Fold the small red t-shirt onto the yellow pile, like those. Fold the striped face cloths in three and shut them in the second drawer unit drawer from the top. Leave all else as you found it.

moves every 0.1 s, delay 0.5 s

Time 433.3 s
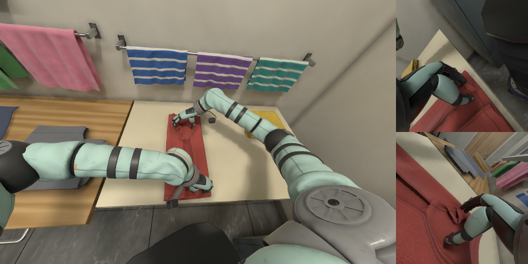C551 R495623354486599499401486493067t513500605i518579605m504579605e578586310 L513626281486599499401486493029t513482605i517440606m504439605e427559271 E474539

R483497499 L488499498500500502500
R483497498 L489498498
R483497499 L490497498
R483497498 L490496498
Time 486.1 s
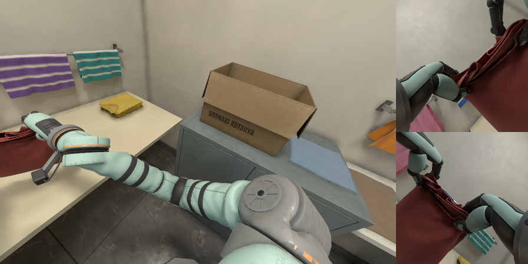C540 R407574315434565538444424532004t513533603i517550605m504549605e506611299 L381574297454565561539576449003t515466603i518450606m504451605e389558187 E451531

R494496488501511501500e484489492 L489496501501512500500
R494497487500511501500e483489492 L489496501501511501500
R493497486500510501500e482487491 L489497500500511501500
R493497486500510500500t501507497i500493498m500496498e483487490 L490498500500511500500
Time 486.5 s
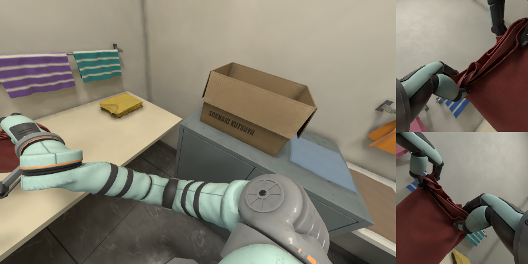C540 R404573310440564549450423540004t513532603i517550605m504549605e499607295 L375572298464563569530577444003t515466603i518450606m504451605e389555181 E451531

R495497488500509500500t501510496i500492497m500495498e485488490 L493497501501509500500
R497498491501507500500t502512496i500491497m500494498e489491492 L495498501501507500500
R499498495t501508497i500493498m500496498e494494496 L498498500500504500500
Rt501506498i500495498
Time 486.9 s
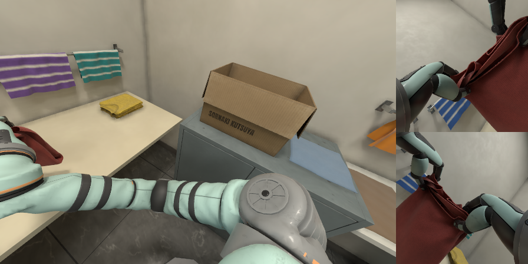C540 R400572305448563558459422547004t513532603i517550605m504549605e492602291 L370572299476563574519578440003t516466603i518450606m504451605e389555179 E451531

Rm500496498
Ri499495498 L502498500
hold
R501498500
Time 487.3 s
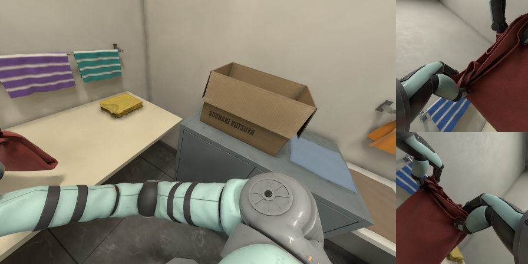C540 R398572301455562564464422550004t512532603i518549605m503549605e488598288 L367571299484562577513578439003t516466603i518450606m504452605e389558179 E451531

L502498500
R503498501 L503498501
hold
hold
hold
